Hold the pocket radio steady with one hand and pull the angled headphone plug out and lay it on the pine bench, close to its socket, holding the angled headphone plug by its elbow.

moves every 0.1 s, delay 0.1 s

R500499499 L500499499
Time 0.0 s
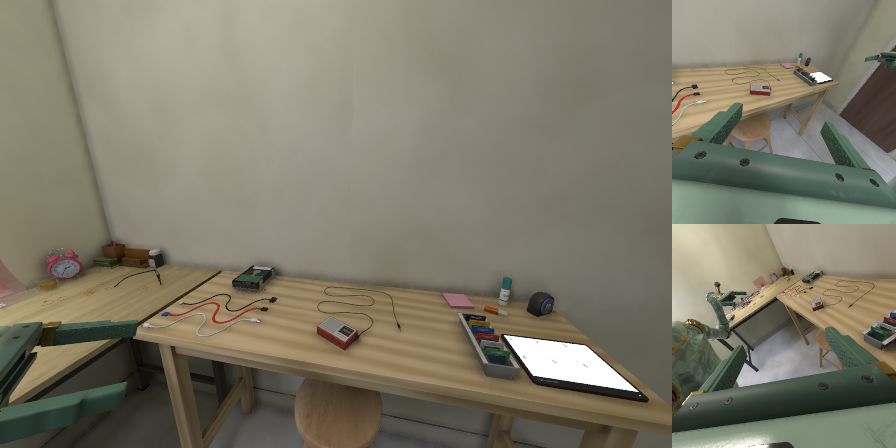C514 R595549291413523544549525583110e629587217 L439556305577530557560499420110e380600240

hold
R500498499e502502502 L500498499e498501504
Re503505505 Le496503509
Re504507507 Le494505513
Re505508508 Le493505514
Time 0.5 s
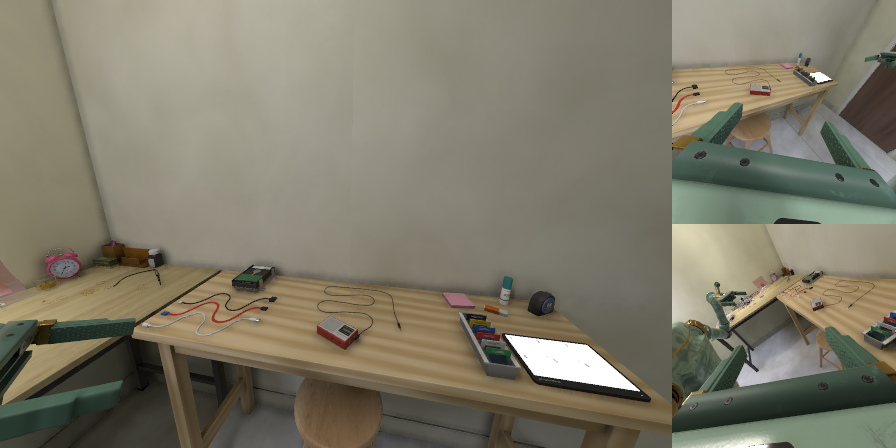C514 R595547290413523545549525583110e630586217 L439554304577530557560499420110e379599240

Re506509509 L500499499e492505515
R499499499e506509509 Le492505515
Re506509509 L500500499e493504514
R500500499e505507507 Le494504512
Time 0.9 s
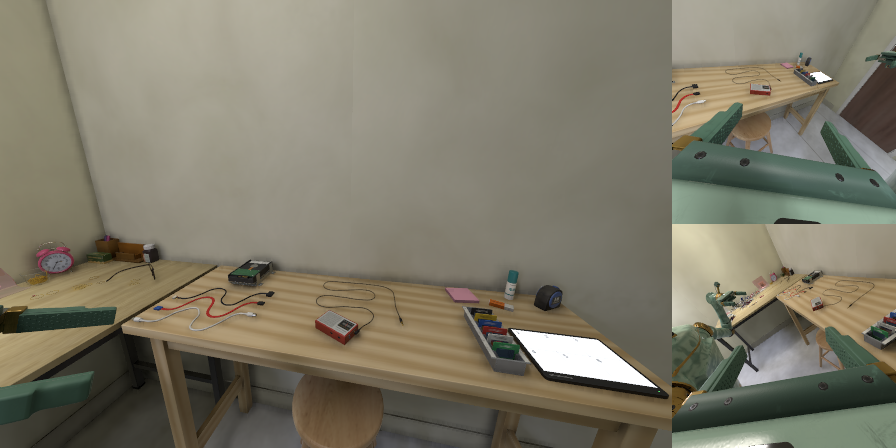C514 R594539286413523544549525583110e631581215 L438546299577530557560499420110e375593242

Re504506506 L500500499e496503509
R500500500 L500500500e497502506
hold
hold
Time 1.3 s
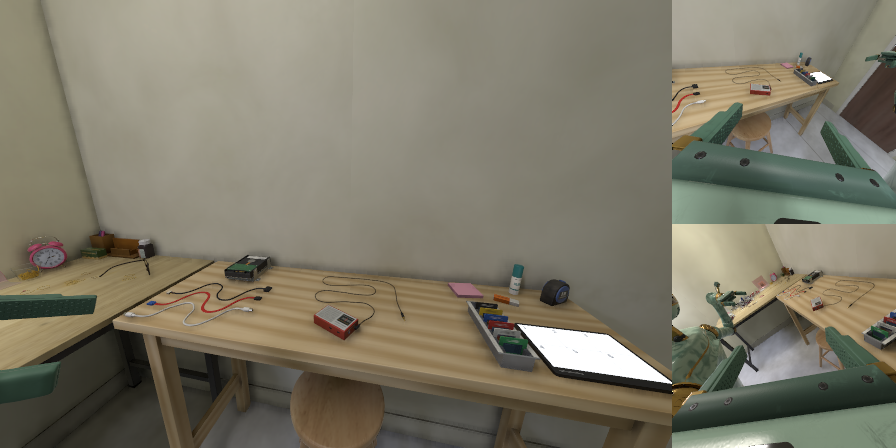C514 R594533282413523544549525583110e633577214 L438540295577530557560499420110e373588242

hold
hold
hold
R494502506500500499494 L504502505499500500500
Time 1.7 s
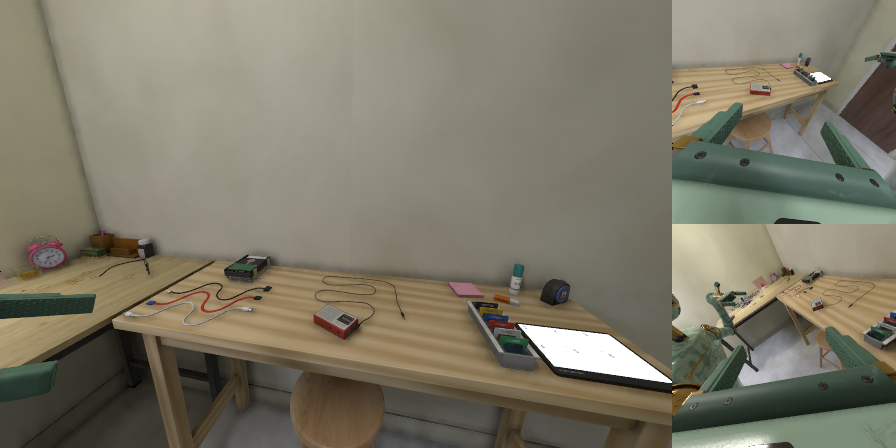C514 R594533282413523544549525583110e633577214 L438540295577530556560499420110e373588242

R487504513500500497487 L509503511497499500500
R479506522499501496500 L514505518495499501500
R474508527499501495494 L518506523494499501500
R468511533499501494500 L522509529494499500500
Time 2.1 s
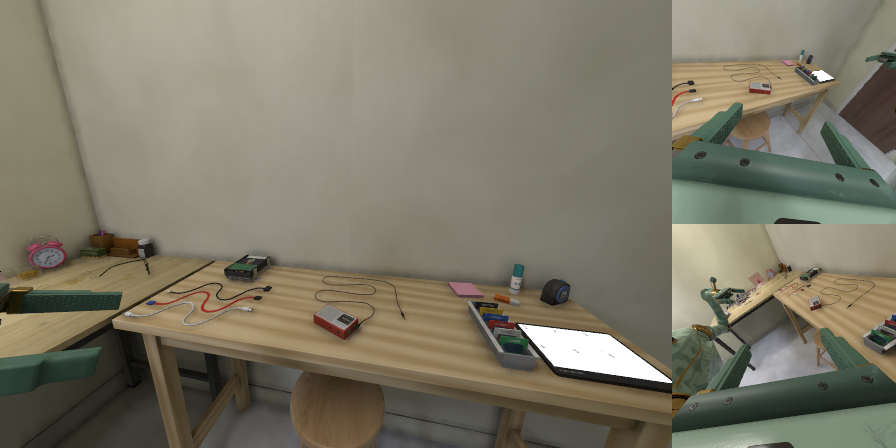C514 R587534289415527544551524583091e633575216 L442541301576534555560495420110e371584244

R465514538499501494494e500486524 L525511532493499500500e496476517
R464515540500502494500e495495535 L526513532493499501500e500477523
R463516542500502494493e490501543 L527514533494498502500e506483529
R463516541500502494500e486503545 L526515533495498501500e514494533
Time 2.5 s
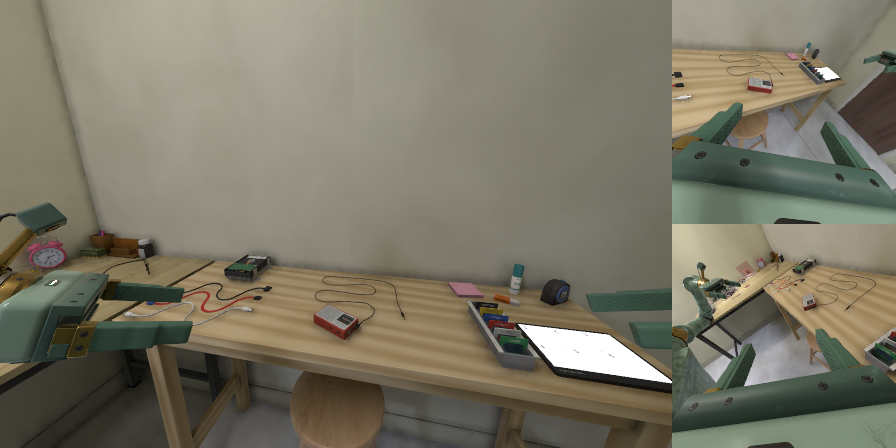C514 R573540304418536545553520582078e634569226 L453547314575541552561488422110e369573250

R463517540500502493494e482503546 L526516533495498501500e521502536
R464518539499502493500 L526518531495498502500
R464519539499502494493 L526518531496498503500
R464520540500501494500 L526519531497497504500
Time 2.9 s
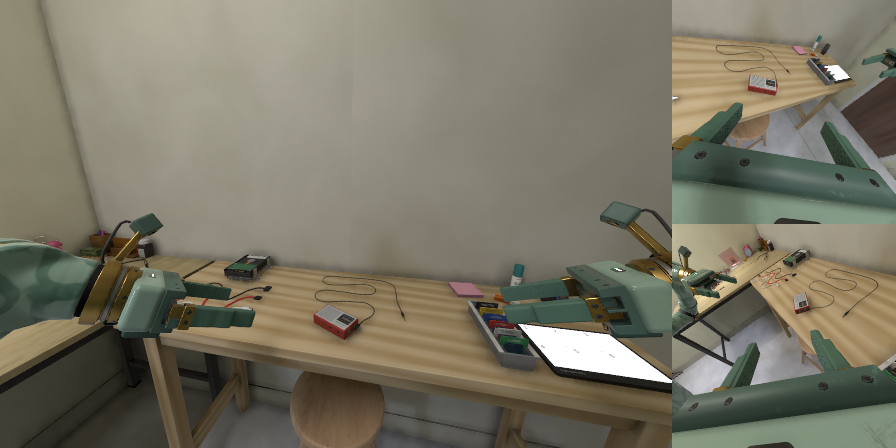C514 R559547319422543545556516581072e627570244 L463553326573546551563484424110e377573265

R464521539500501493494 L526520531498497504500
R464522539499502493500 L526522530498497505500
R465523538499502493494 L525523529498497505500
R465524537500502492500 L524523529499496505500
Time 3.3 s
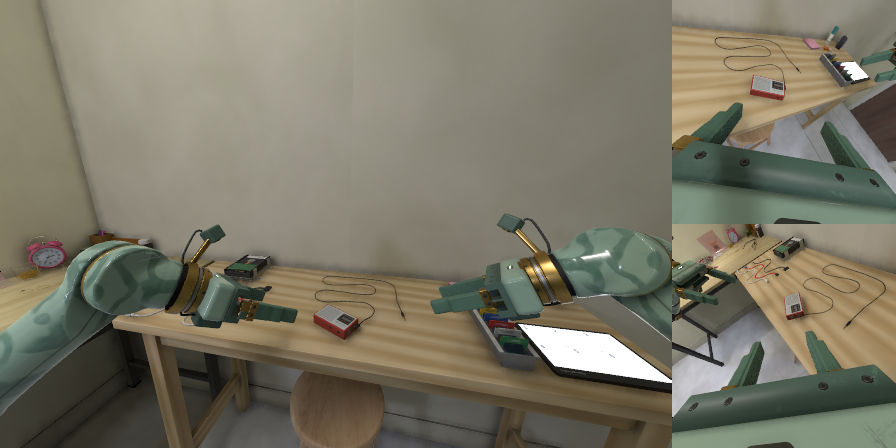C514 R542557337428552545558512580053e616569260 L475564340567554551567485427110e388574277

R464526537500502492493 L524524529500495506500
R465527536499502492500 L523525528501495507500
R467529534499502492494 L523525527501495507500
R471528529500502493500 L520523524501495506500
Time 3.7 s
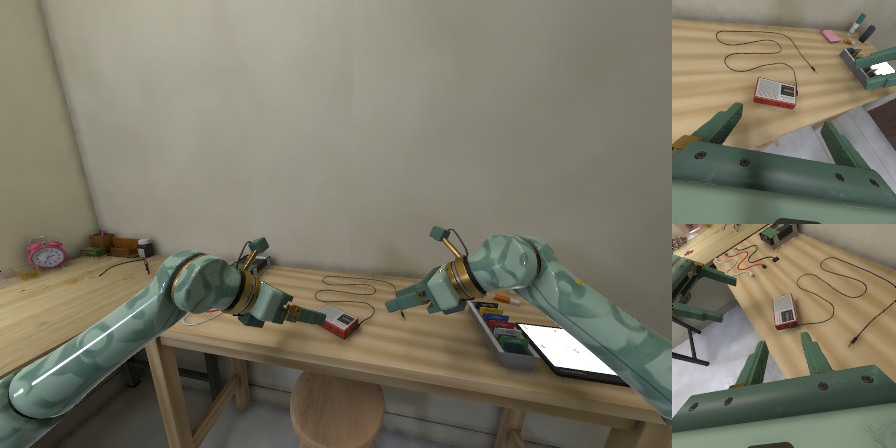C514 R528569353435561545561506579040e602568273 L484575352559560554572491432110e399575285

R475525524500502493500 L517520520501495506500
R481520517500501494500 L513516515502496505500
R485515512500501496500 L509512511501497504500
R491510508500501498500 L506508506501497503500
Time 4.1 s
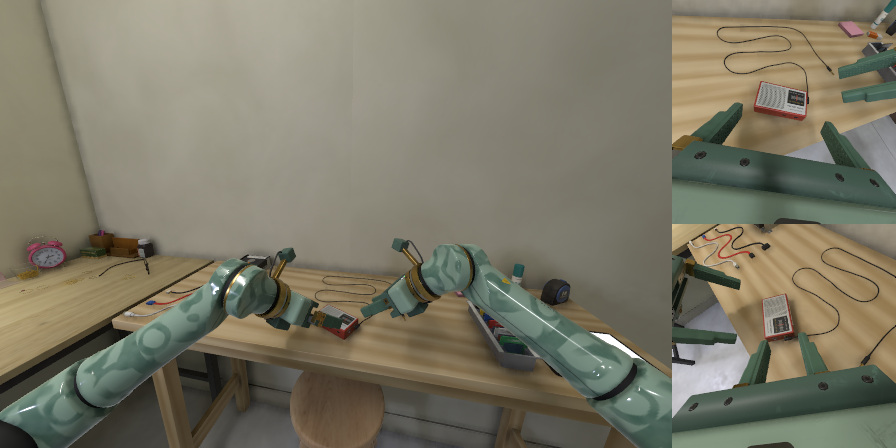C514 R518579362441567545562501579040e589567280 L491583360551564558577498436110e408576290

R495506504500501498500 L504504503
R498502501
R499500500 L500500501
hold
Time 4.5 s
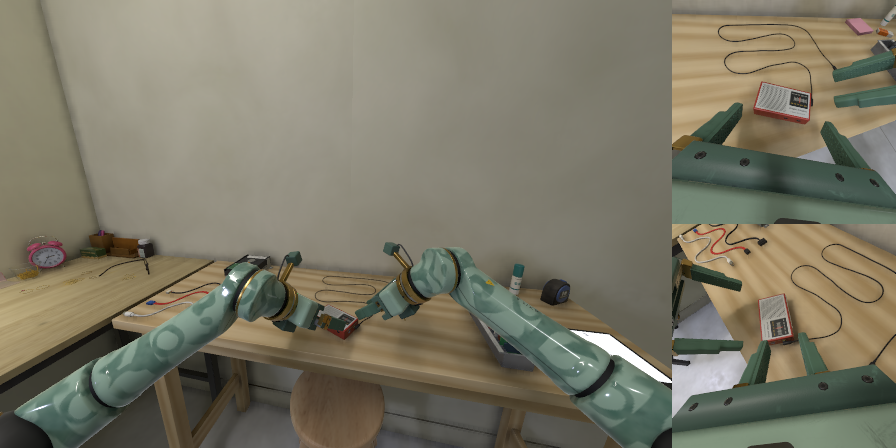C514 R516581364443568546563500578040e586567281 L492585362548564560578500437110e411576291

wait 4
L500499498
L500498498
hold
R500499499
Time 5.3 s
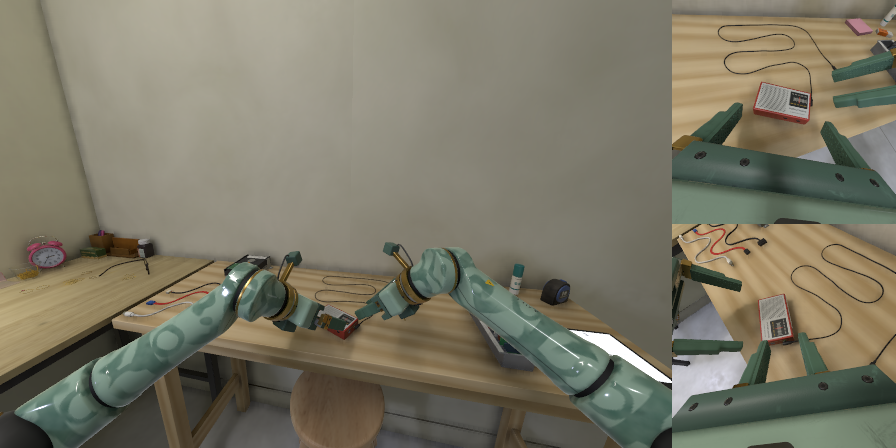C514 R516581364443568546563500578040e586567281 L492585362548564560578500437110e411576291

hold
L500500499
R500502498499500499500 L501505501
R500506498497500497483 L503510503
R498511500496500495500 L505516506
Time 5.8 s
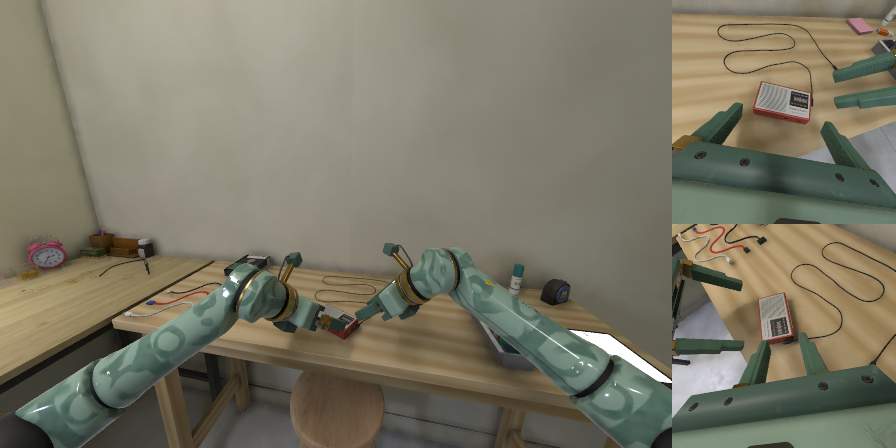C514 R516582363444569545563500578040e586567281 L492586362548564560578500437110e411577291

R496513502495500494500 L507520509
R495513503495500494500 L508519510
R496511502496500495500 L508515509
R498508501498500496500 L506510506
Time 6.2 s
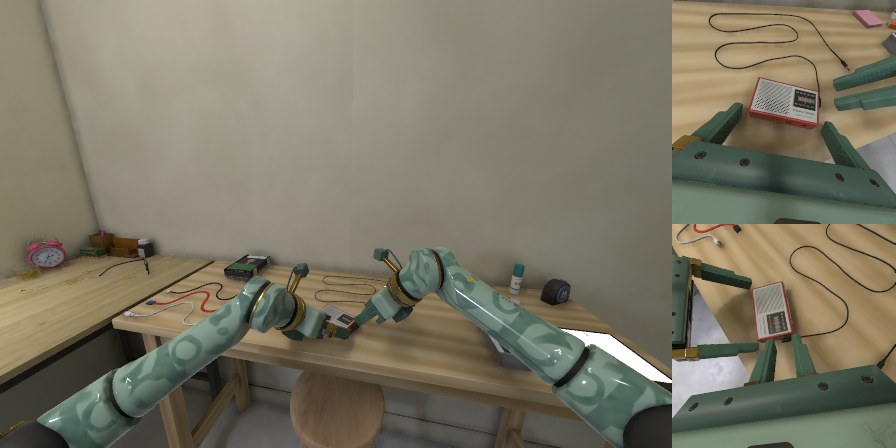C514 R515587364449576540563501578023e581564283 L495594366548564560578500437110e414580291

R499505500499500497500 L504507504
R499502500
hold
hold
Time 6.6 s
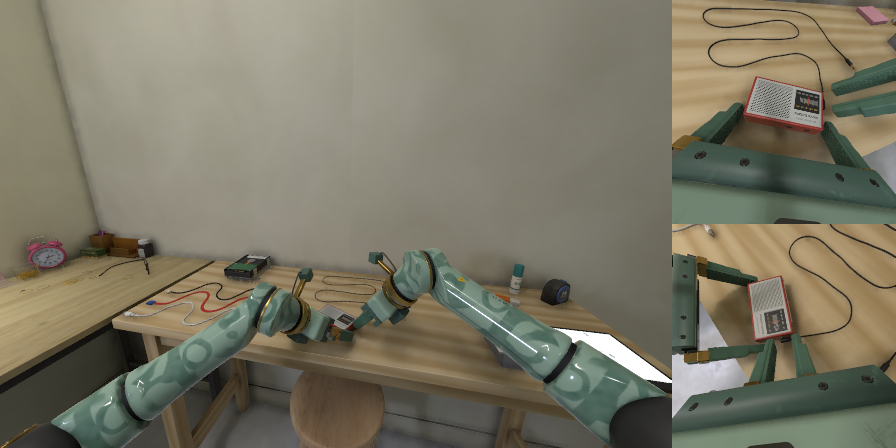C514 R514590365452579539563500578023e579563284 L497597367548564560578500437110e417582291

L500499500500500500483
hold
L500499499
hold
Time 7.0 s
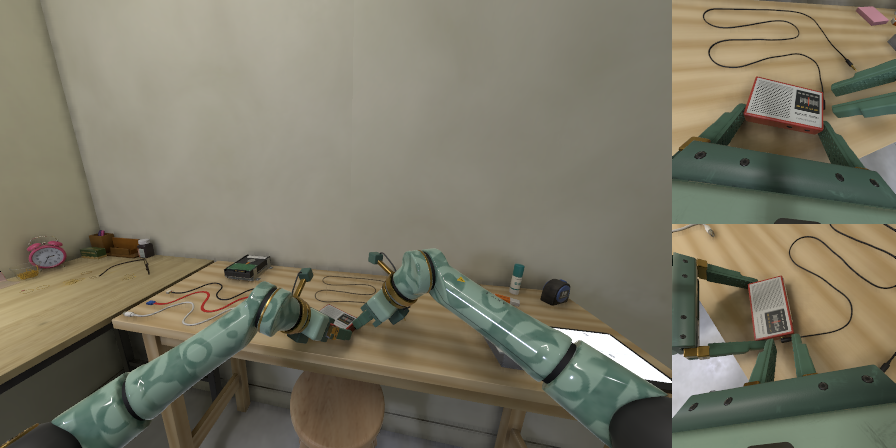C514 R514590365452579539563500578023e579563284 L497597368548564560578500437100e417582291

L500499499500500500491
hold
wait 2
R500504500
R499509501
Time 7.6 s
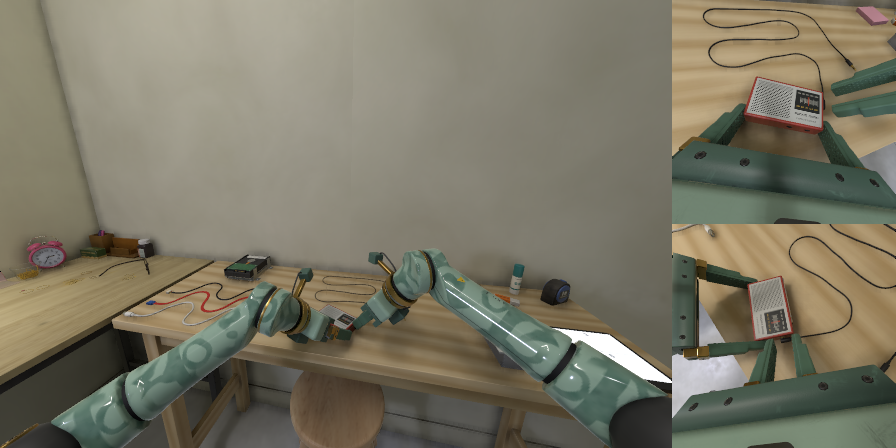C514 R514590365452579539563500578023e579563284 L497597367548564560578500437100e417582291

R499511501499500500500
R499509500
R499507500
R499505500
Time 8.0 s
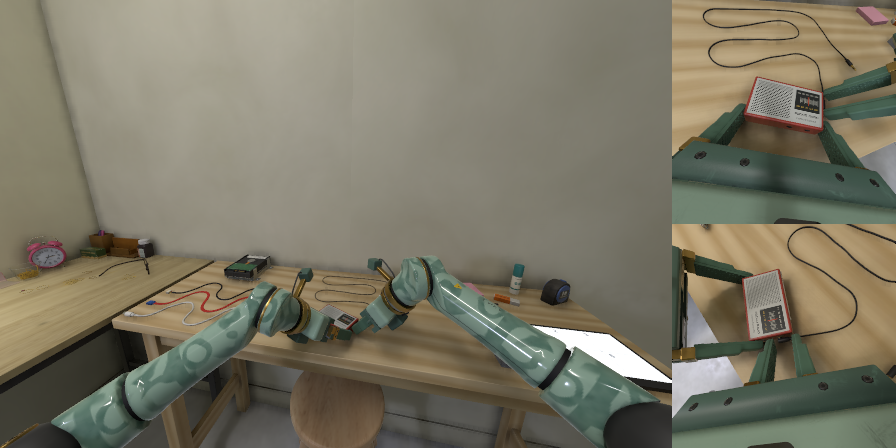C514 R514594365452579538563501578023e578565284 L497597367548564560578500437100e417582291

R499503500
hold
R500500499
R500500499500500500477
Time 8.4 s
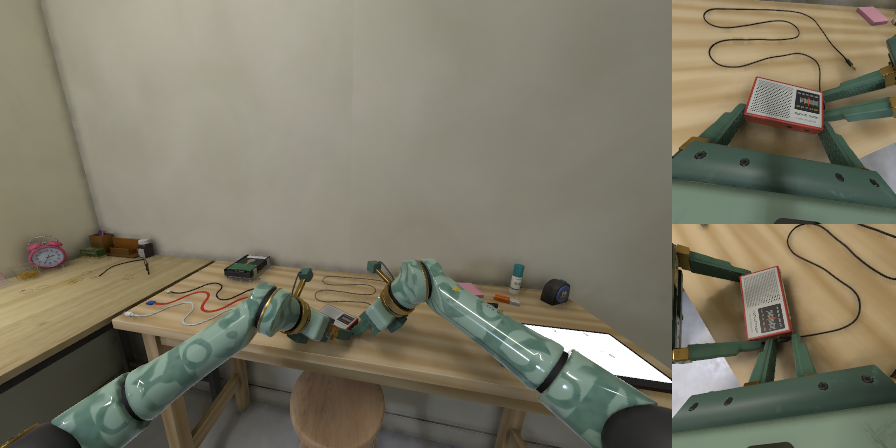C514 R514595365452579538563500578023e577566284 L497597368548564560578500437100e417582291

hold
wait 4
R500499499
R502499498
R503499496
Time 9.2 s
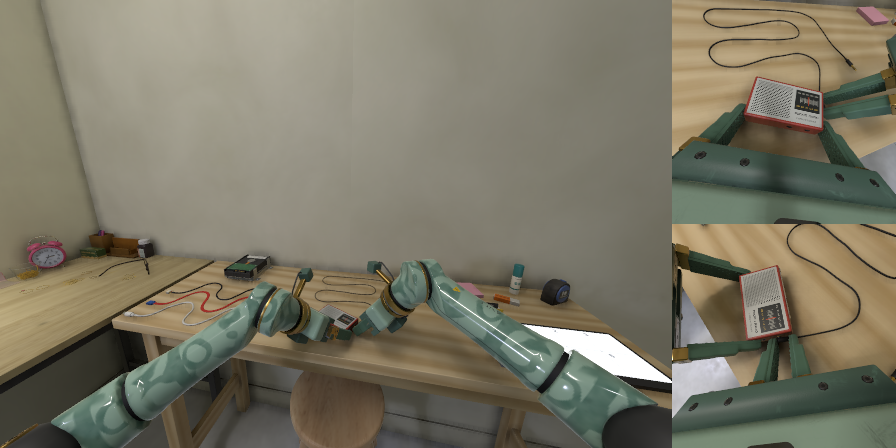C514 R514596365452579538563500578016e578566284 L497597367548564560578500437100e417582291

R505500495
R506500494 L498499501
R508500493500500500500
R509500493
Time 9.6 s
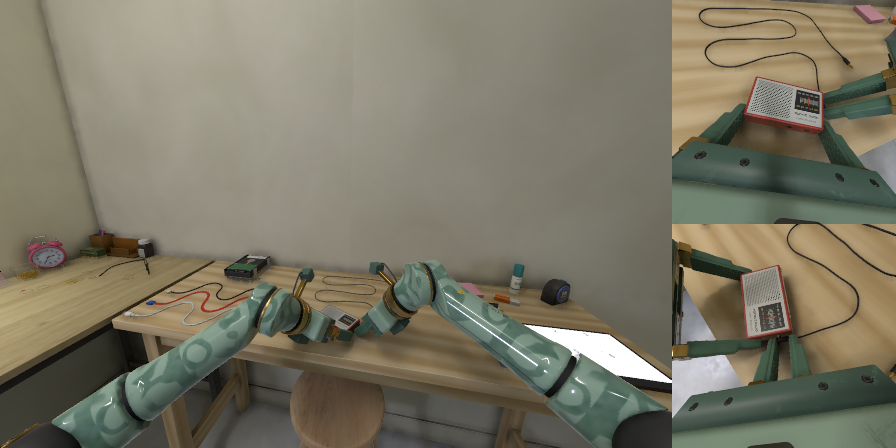C514 R515596364452579539563500578016e580567283 L498597367549564559577500436100e417582291

R508499494
R506499495
R504499496
L500499499
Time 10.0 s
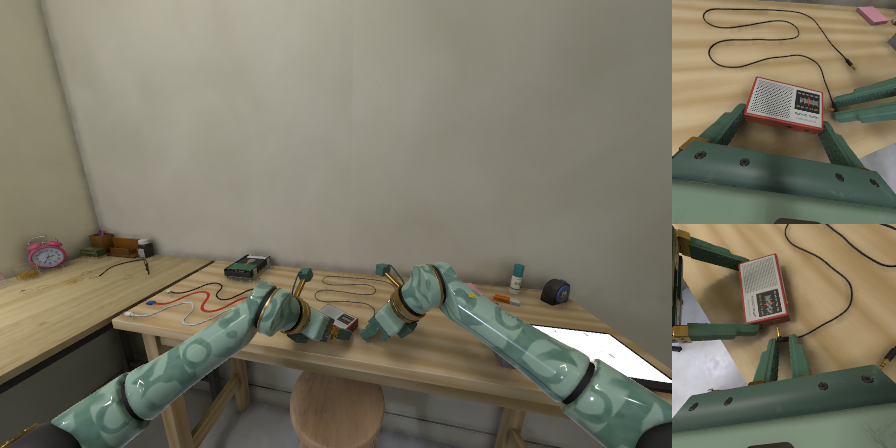C514 R518596362452579539563500578016e584568282 L497597368548564560578500437100e417582291

hold
R500499499
hold
R501499499
R503499497498500497500
R506499494495500494500
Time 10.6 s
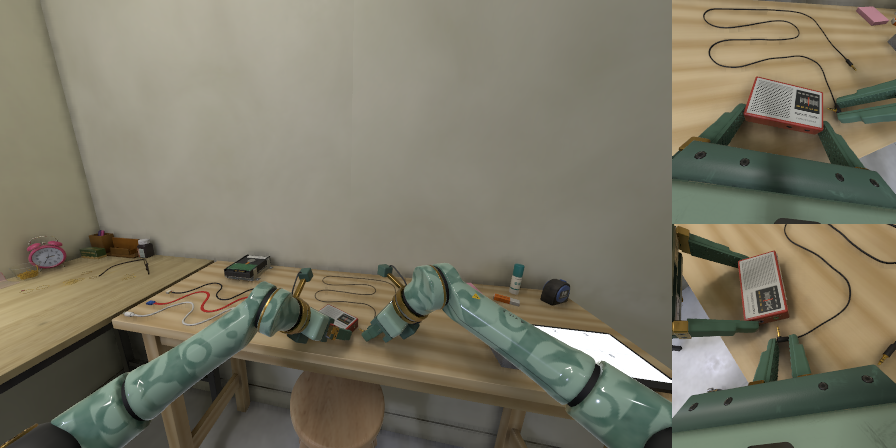C514 R519596361452579538563500578016e585568281 L497597368548564560578500437100e417582291

R507500493493500492500
R506500494493500492500
R504500495494500493500
R503500497496500494500
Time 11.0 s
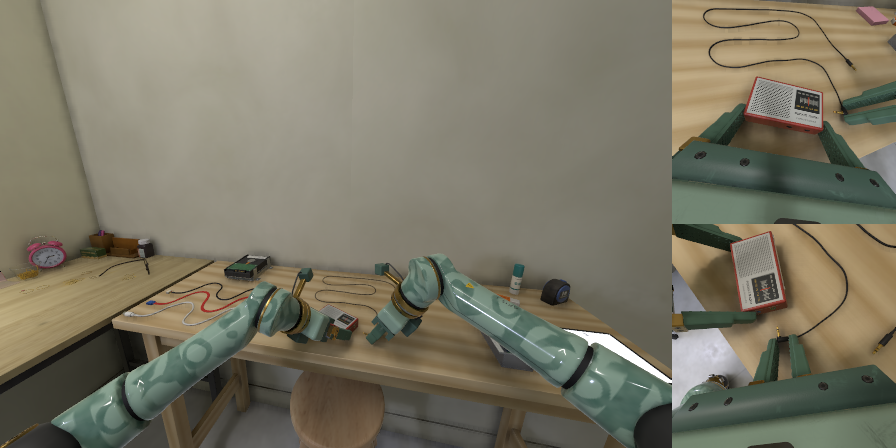C514 R521596359461587531563501578016e583563283 L497597368548564560578500437100e417582291

hold
R501501499499500499500
hold
R500500499
hold
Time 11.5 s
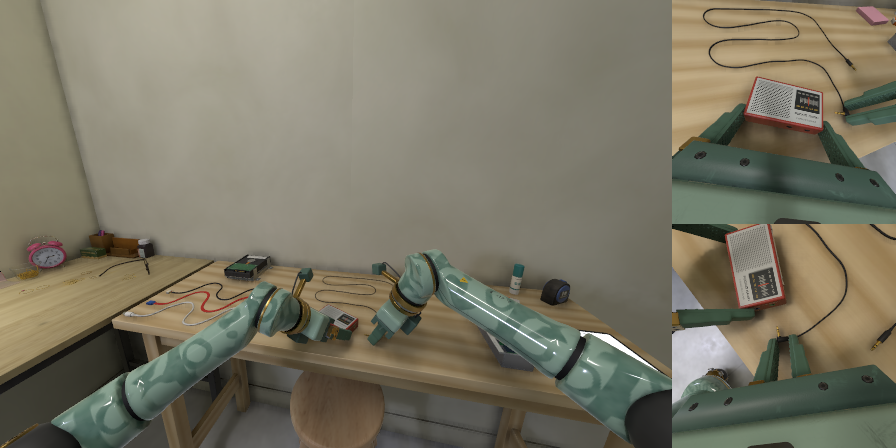C514 R522596359464589528563500578016e582560284 L497597368548564560578500437100e417582291

hold
R500500499500500500514 L500499499500500500510
hold
hold
hold
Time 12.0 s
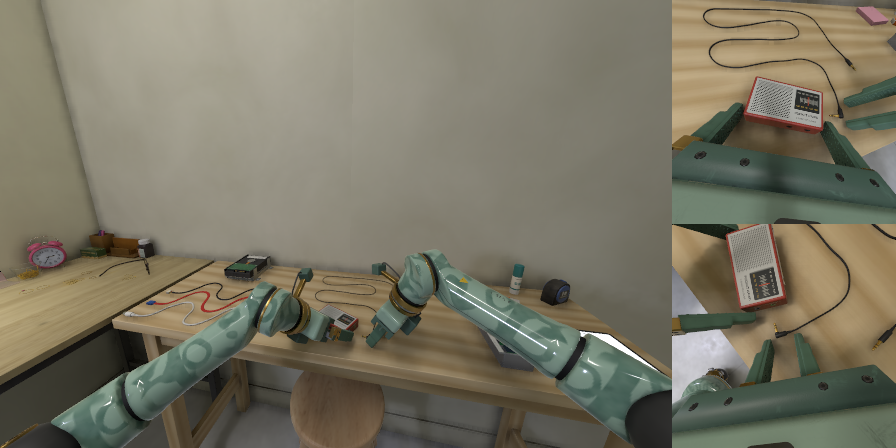C514 R522596358464589528563500578030e582560284 L497597367548564560578500437110e417582291

hold
hold
R501497500 L498497498
R503492499501500501500 L496494495
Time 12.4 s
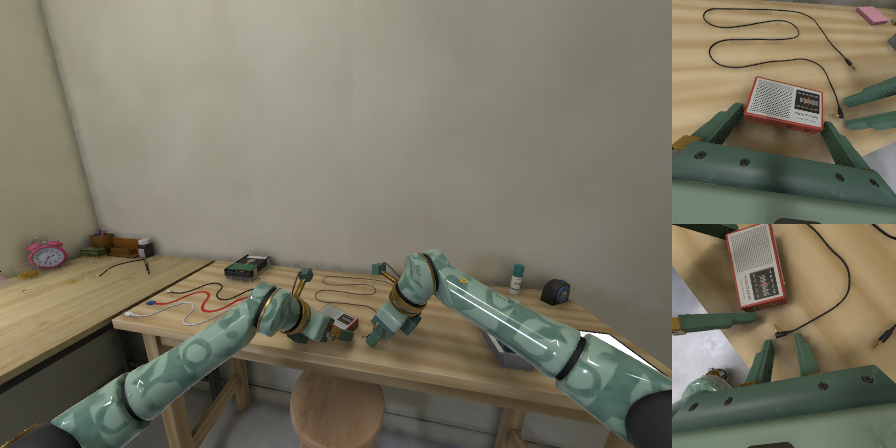C514 R522596358464589528563500578030e582560284 L497597367548564560578500437110e417582291

R505484499503500503500e508502497 L492487490
R507478499506500507500 L489481484
R513473500508500510520 L485474480
R521468500510500513500 L483469478
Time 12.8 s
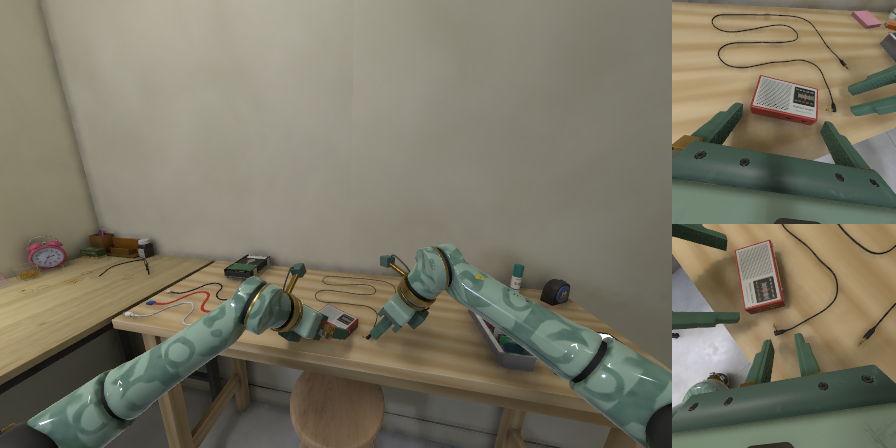C514 R525590358459585533563500578030e585561282 L493591363548564560578500437110e413580290

R526466500510500513540 L483467478
R528470501509500511530 L486470481
R525476502507500509532 L489475485
R518484501505500507500 L492481489
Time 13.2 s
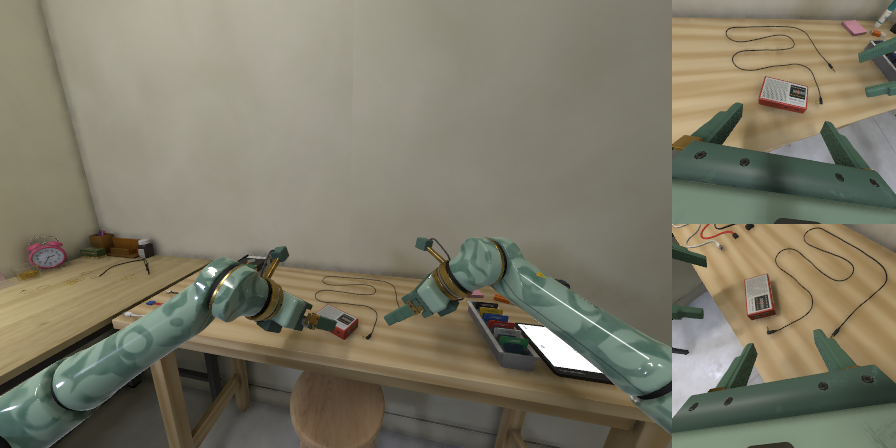C514 R535577359446571544563500578094e597564277 L486579355548564560578500437110e404574289

R511490500503500504500 L495489493
hold
hold
hold
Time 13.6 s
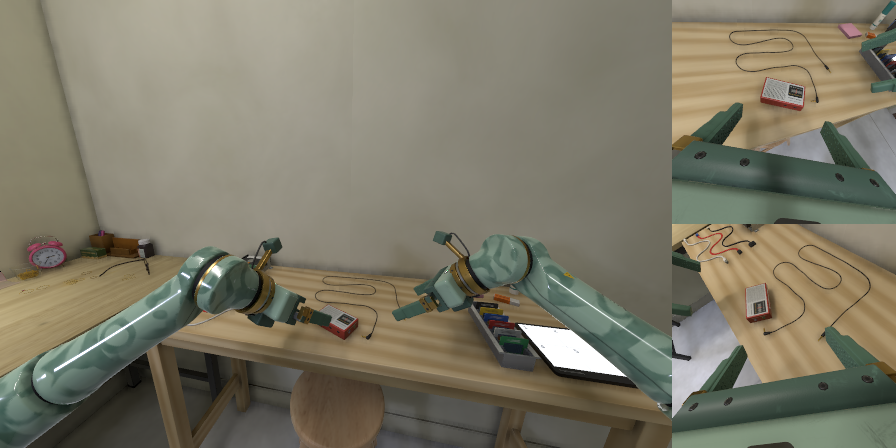C514 R539573359442567546563501578110e601565274 L485575353548564560578500437110e402571288

hold
hold
hold
hold
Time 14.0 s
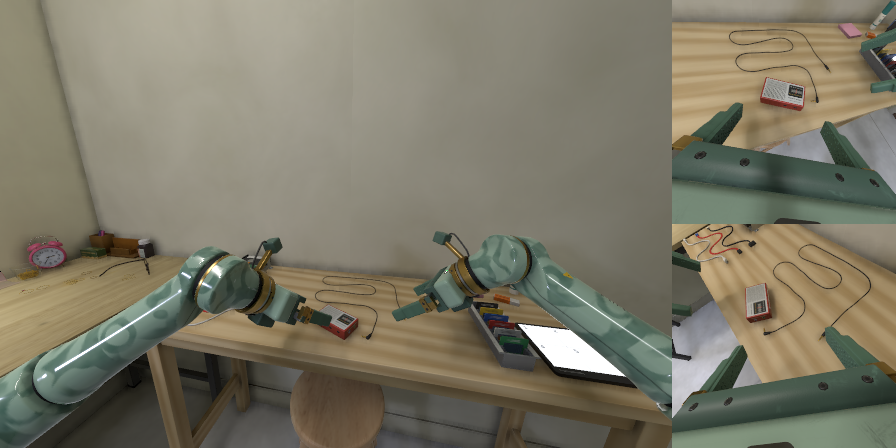C514 R539574359442567546563501578110e601565274 L485575353548564560578500437110e402571288

hold
hold
hold
hold
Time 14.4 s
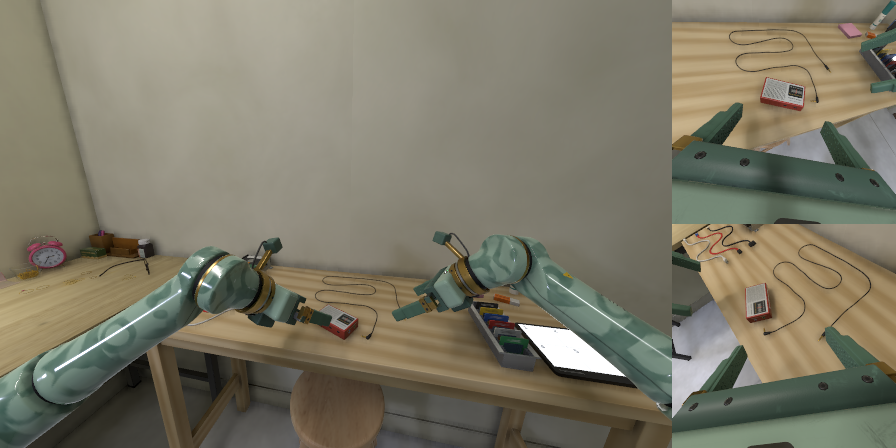C514 R539574359442567546563501578110e601565274 L485575353548564560578500437110e402571288

done
